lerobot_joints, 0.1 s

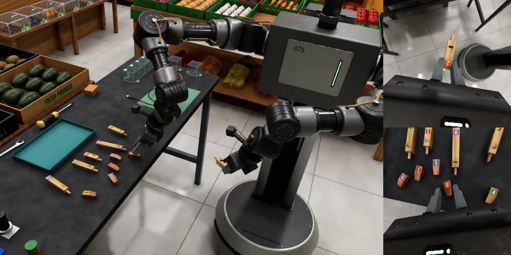R joints 104 49 -133 110 -76 -26 40, 484 -502 47, 19 -47 -86, -93 -37 0, 28. L joints 89 -9 -91 59 -69 23 -138, 507 -153 116, -26 -44 -86, -86 50 0, 17. Torso joints 697. Camera 1297 1 843, -76 -28 -59, -39 92 7
{"right_j1.pos": 104.3, "right_j2.pos": 49.3, "right_j3.pos": -133.0, "right_j4.pos": 110.2, "right_j5.pos": -75.7, "right_j6.pos": -26.1, "right_j7.pos": 39.9, "right_grip.pos": 25, "left_j1.pos": 88.5, "left_j2.pos": -9.1, "left_j3.pos": -90.5, "left_j4.pos": 59.5, "left_j5.pos": -68.8, "left_j6.pos": 22.6, "left_j7.pos": -137.7, "left_grip.pos": 15, "t1.pos": 697.1}

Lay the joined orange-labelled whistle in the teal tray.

{"right_j1.pos": 100.4, "right_j2.pos": 49.7, "right_j3.pos": -133.2, "right_j4.pos": 106.3, "right_j5.pos": -71.9, "right_j6.pos": -28.3, "right_j7.pos": 36.8, "right_grip.pos": 25, "left_j1.pos": 88.5, "left_j2.pos": -9.0, "left_j3.pos": -90.4, "left_j4.pos": 59.7, "left_j5.pos": -68.8, "left_j6.pos": 22.5, "left_j7.pos": -137.6, "left_grip.pos": 0, "t1.pos": 697.1}
